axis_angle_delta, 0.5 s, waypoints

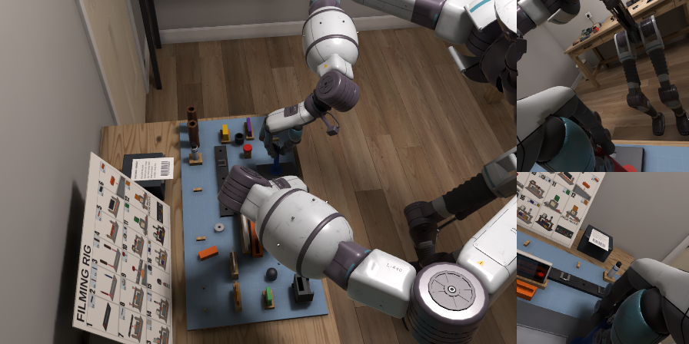R 643 -108 113, 8 0 -100, 96 -25 8, 3, tips 20 46 152, 34 69 154, 9 70 153. L 651 105 115, -7 -6 -100, 83 56 -9, 3, tips 22 -46 153, 34 -68 154, 9 -71 154. Base. Camera 828 760 1167, -9 -60 -79, -99 13 1

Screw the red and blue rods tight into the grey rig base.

right position: 0.0 0.2 0.1; rotation: -0.04 0.01 -1.00 34.0; gripper: 0.0; thumb: 0.4 0.9 -0.2; index: -0.1 -0.5 -0.2; middle: 0.0 -0.3 -0.1
left position: 0.2 -0.3 0.2; rotation: 0.02 0.01 -1.00 33.9; gripper: 0.0; thumb: -0.1 -0.9 -0.3; index: -0.1 0.4 -0.2; middle: 0.0 0.6 -0.3
